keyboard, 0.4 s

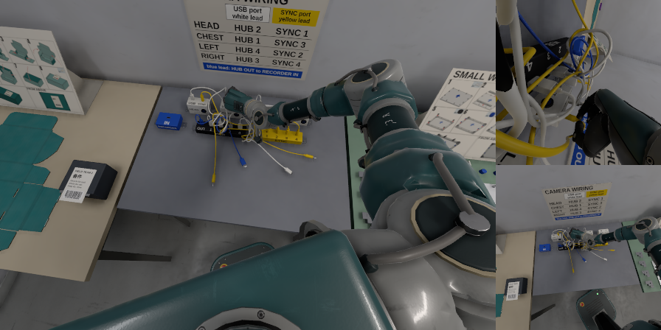R -47 649 588, -1 43 90, -100 -6 2, 0, tips 15 38 105, 19 53 108, 7 44 63, -10 42 57, -22 41 51. Base. Head -18 65. Camera 742, 0 91 41, 100 0 0

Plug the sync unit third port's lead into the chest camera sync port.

> thumb 0 -1 1 index -1 1 1 middle 0 1 0 ring 0 1 -1
